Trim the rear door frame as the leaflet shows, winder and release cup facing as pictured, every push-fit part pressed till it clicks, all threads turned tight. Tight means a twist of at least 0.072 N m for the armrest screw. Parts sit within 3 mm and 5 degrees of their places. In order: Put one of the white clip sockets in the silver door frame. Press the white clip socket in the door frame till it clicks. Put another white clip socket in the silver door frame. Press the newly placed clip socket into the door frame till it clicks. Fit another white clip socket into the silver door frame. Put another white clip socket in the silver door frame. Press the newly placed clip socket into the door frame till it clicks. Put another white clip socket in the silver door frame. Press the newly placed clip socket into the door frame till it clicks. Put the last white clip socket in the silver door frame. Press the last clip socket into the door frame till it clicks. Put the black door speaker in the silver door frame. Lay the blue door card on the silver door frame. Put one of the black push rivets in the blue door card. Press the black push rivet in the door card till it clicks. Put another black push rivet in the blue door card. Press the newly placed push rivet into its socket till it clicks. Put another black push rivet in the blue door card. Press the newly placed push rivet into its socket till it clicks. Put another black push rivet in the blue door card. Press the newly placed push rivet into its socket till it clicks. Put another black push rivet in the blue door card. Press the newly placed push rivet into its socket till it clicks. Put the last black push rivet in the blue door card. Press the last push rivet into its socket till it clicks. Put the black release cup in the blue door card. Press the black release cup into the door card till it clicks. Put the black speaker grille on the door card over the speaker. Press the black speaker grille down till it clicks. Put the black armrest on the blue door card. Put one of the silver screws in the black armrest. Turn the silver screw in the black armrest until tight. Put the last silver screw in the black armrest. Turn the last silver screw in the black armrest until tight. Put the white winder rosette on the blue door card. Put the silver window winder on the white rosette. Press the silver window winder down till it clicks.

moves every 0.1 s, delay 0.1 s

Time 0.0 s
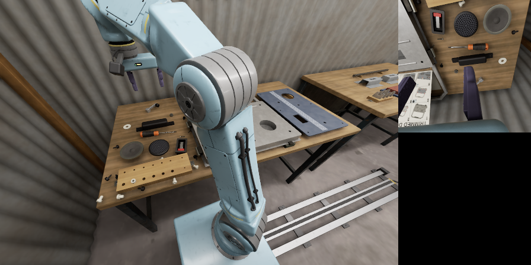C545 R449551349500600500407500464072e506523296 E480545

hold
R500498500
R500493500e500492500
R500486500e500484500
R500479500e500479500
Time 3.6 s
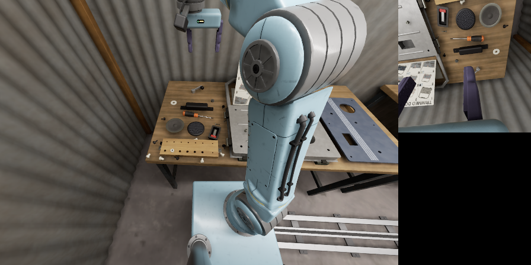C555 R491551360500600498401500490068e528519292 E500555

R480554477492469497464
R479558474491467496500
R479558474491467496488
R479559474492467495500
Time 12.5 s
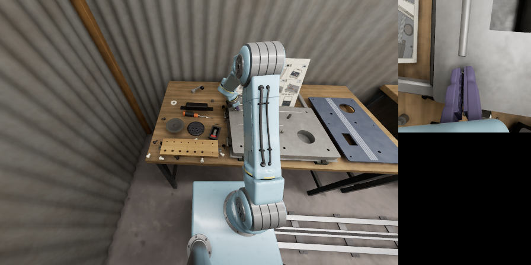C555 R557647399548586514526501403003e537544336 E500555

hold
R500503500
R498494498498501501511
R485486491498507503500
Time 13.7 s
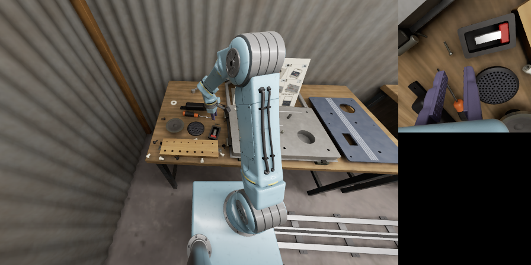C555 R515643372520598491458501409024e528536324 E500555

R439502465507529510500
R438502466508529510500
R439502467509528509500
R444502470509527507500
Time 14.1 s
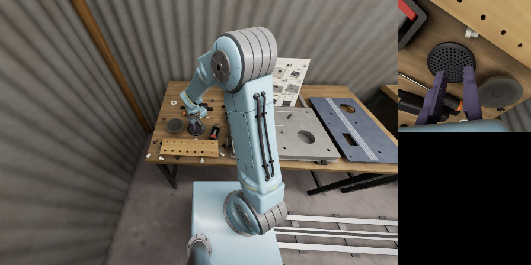C555 R486644354501600499421500439024e516531311 E500555

R448501471509525505500
R453501474509523504500
R457501477509521503500
R460501478508520503500e470503471
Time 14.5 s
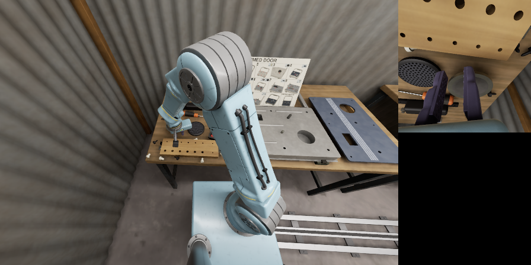C555 R465644342497599514404501471024e502531297 E500555

R461501478508519502500e472505473
R461501478508519501500e471508472
R458502477509520500500e469511471
R456502475510522500500e467515471
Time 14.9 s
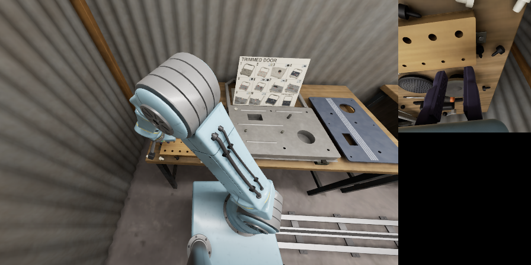C555 R450644333499597525400500496024e493532288 E500555

R454502474510524499500e463520467
R454504473510524498500e461526464
R462508477508520498500e465528470
R474512485506514499500
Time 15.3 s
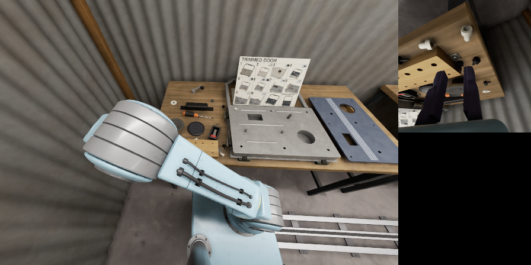C555 R432646321512592537404500529024e478541274 E500555

R487515493503507499500
R496513498
R500507500
hold
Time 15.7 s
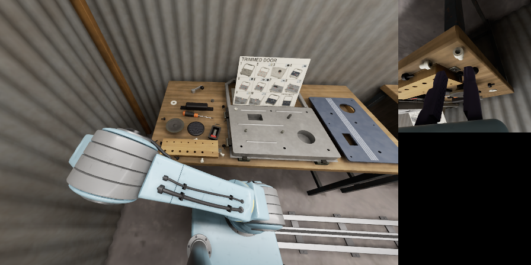C555 R426651318516591539408500538024e469549268 E500555

R500500500
hold
R500502501
R501506502
R502513504
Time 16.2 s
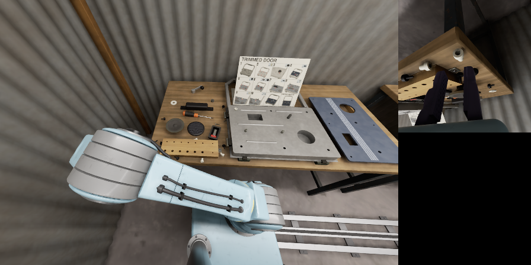C555 R426652318516591539407500538024e469550268 E500555

R503519507
R503521507
R501518504
R501514502
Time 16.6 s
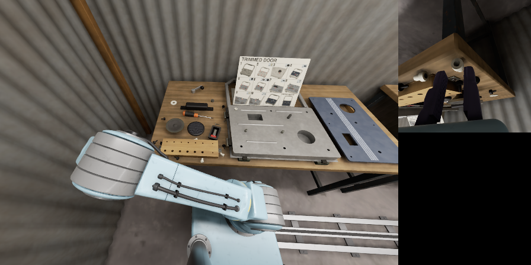C555 R427660321516591539408500538024e465555270 E500555

R500508501
R501504500500501500500
R500502500
hold
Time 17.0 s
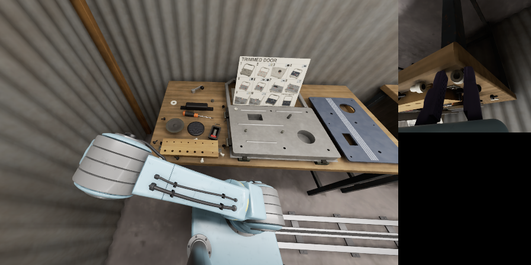C555 R427663321516591539408500539024e464556270 E500555

hold
R500500500500500500476
hold
hold
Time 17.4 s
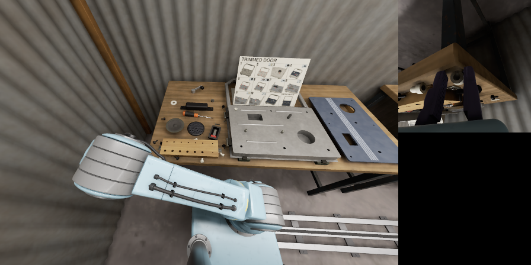C555 R427663321516591539408500539021e464557270 E500555

hold
hold
hold
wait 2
R500490500
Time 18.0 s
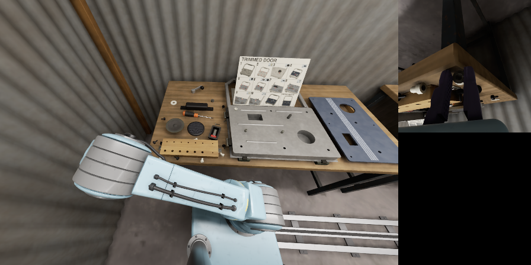C555 R427663321516591539408500539017e464557270 E500555

R501480501
R510469504498498501500
R520461509496496502500
R531456515494494503500
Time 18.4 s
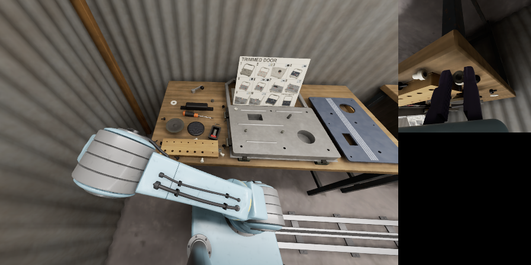C555 R430653323515592538407500537017e473546273 E500555

R539458519491492503500
R546464522489490503500
R550470523488489503500
R548481522488488503500
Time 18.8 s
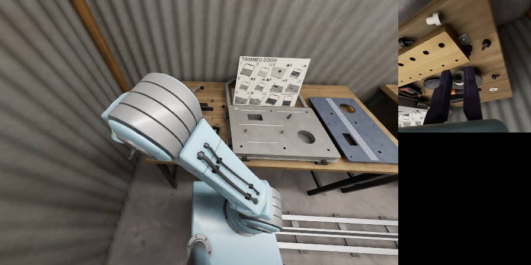C555 R445637330507596528404500526017e489533281 E500555

R546490521487488502500
R544495520487489501500
R545498520487488501500
R547500520486487501500
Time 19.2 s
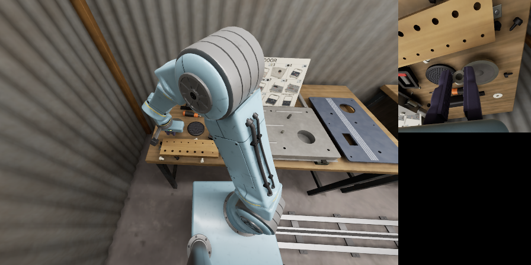C555 R465632340501600510400500509017e508526294 E500555

R553500523485486500500
R558500525483485499500
R560500526483485498500
R562500527483484497500
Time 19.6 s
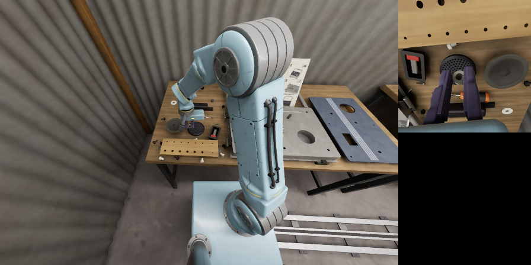C555 R488631350502599487401500488017e521527307 E500555

R561500526483484496500
R561500526483484495500
R563500527483484494500
R563499527484484493500
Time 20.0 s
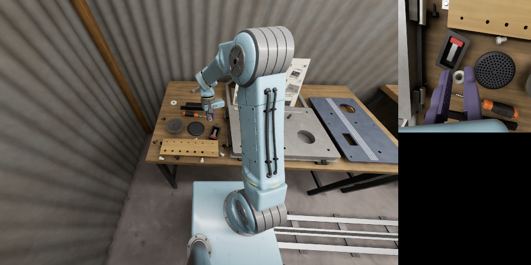C555 R515631363513592464406500465017e530534322 E500555

R565499528484483491500
R563499528485483490500
R564498529486483490500
R564498529486483489500
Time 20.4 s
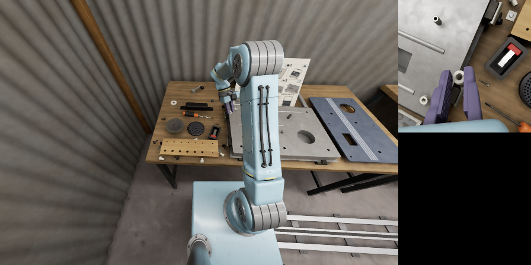C555 R542630376534579449417500444017e535545335 E500555

R563499528487484488500
R561501529489485488500
R558502529490486489500
R556504528491486489500
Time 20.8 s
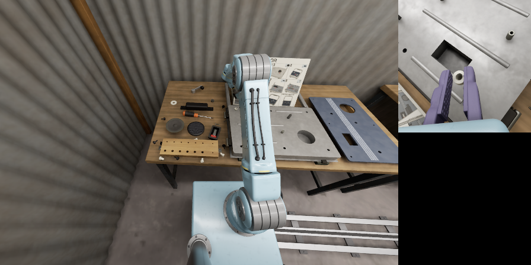C555 R572630390560559446434499425017e539561349 E500555

R553507525493487490500
R549511520495490491500
R540515512497493494500
R530520504498495496500
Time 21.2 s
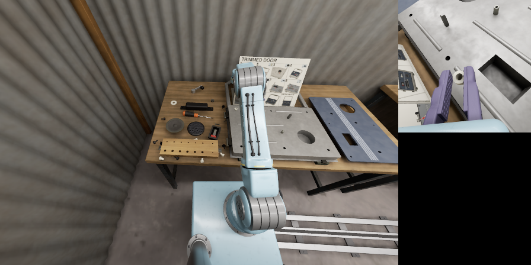C555 R592633400574546451445500417017e542571354 E500555

R520518498
R511514496500498499500
R505507497
R501503499
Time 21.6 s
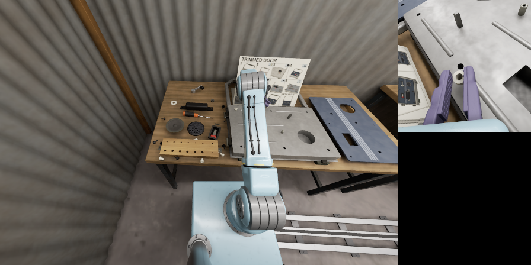C555 R602641400578542453448500414017e547576357 E500555

hold
hold
R506500497
R512501494
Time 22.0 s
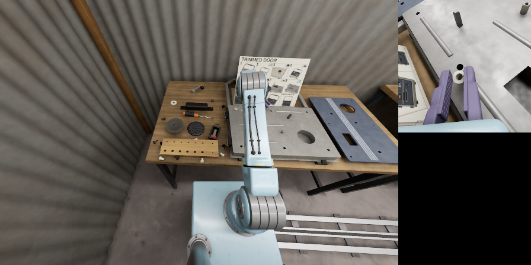C555 R602641400578542453449500414017e547576357 E500555

R516502492
R514502494
R508503496
R503505499
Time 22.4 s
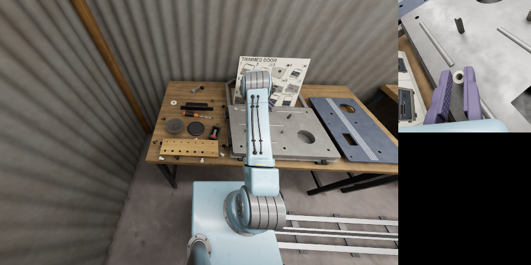C555 R609642397578542453449500414017e550575356 E500555

R500508500
R500510500
R500509500
R500506500
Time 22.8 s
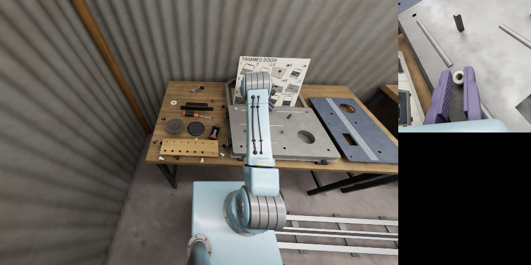C555 R609645397578542453449500414017e551577357 E500555

hold
hold
R499502500500500501510
R500502500500500501507
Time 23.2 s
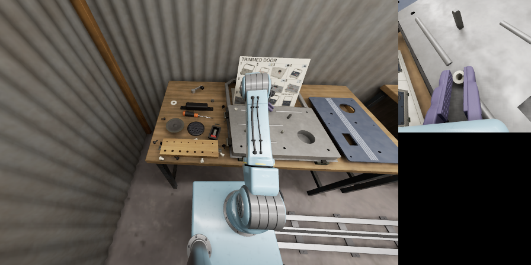C555 R609646397578542454449500414017e551577357 E500555

R500501500
hold
R500497499501500502500
R500492498503500505500
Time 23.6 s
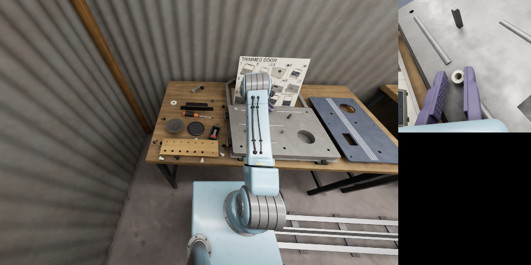C555 R609646396577544454449500414024e551577357 E500555

R501490498504500505483
R501492499
R500498501
R499504500
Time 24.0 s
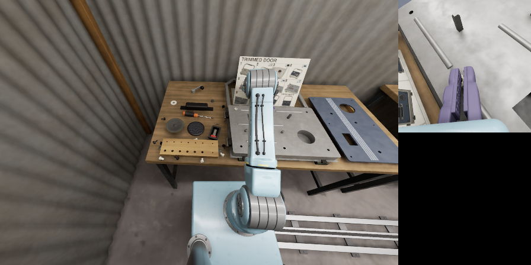C555 R609643396575549455449500414004e553572355 E500555

R500508500
R500509500
R500509500
R500512500
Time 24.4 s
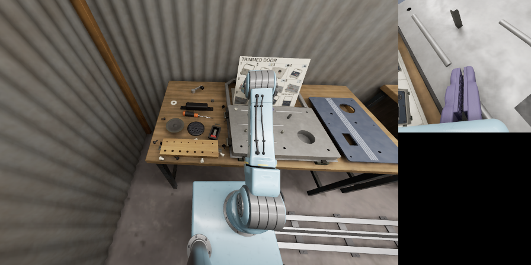C555 R609646396575548455449501414003e553574356 E500555

R500514500
Re506505502
hold
hold
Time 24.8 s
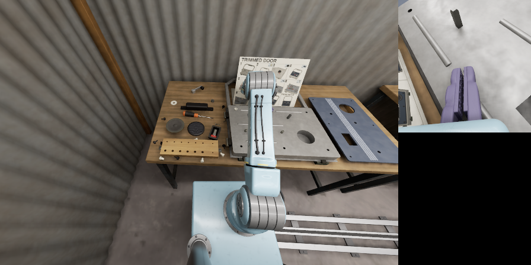C555 R609646397576547455449502414003e553575357 E500555

R499513500499500503500
hold
hold
R500504500
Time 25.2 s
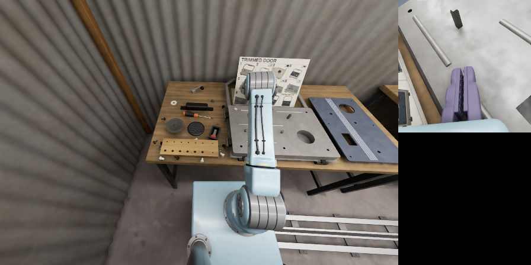C555 R609646397576547455448502414003e553575357 E500555

R497495499500500503511
R483487494501504504500
R466482488503508505527
R449490483505512506500
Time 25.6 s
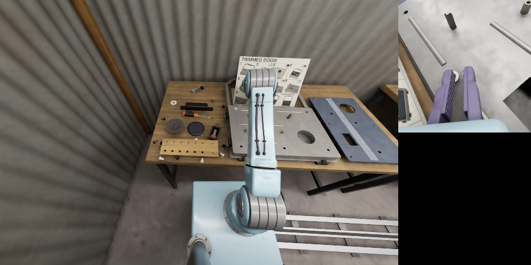C555 R602641393571551452444500417022e551569353 E500555

R437499479506515507500
R433503478505516507500
R430503477506517506500
R430503477507518506500
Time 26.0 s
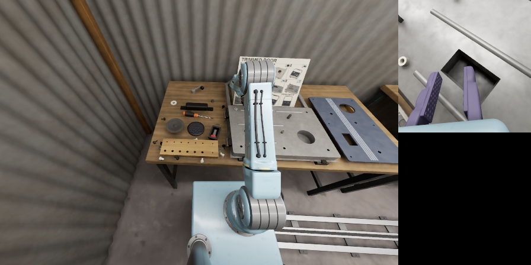C555 R578642384556561443428500430032e545562350 E500555

R431503477507517506500
R431503478507517505500
R430503478507517504500e488486488
R431503479507517504500e488486487
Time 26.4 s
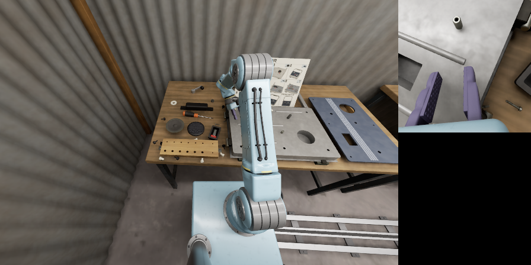C555 R548643374536571439413501450032e538555344 E500555

R431503479508517504500
R431503479509517503500
R431503479509517503500
R431503479508517503500
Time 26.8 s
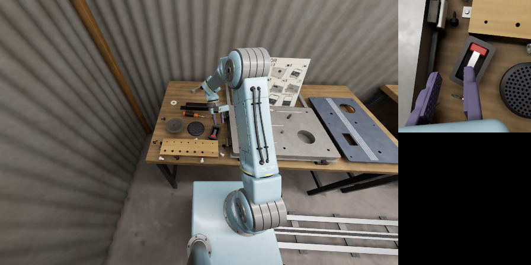C555 R518644363517580442404501473032e531549338 E500555

R436504481508516502500
R447507485507514501500
R460511488505510500500
R478515494503506500500
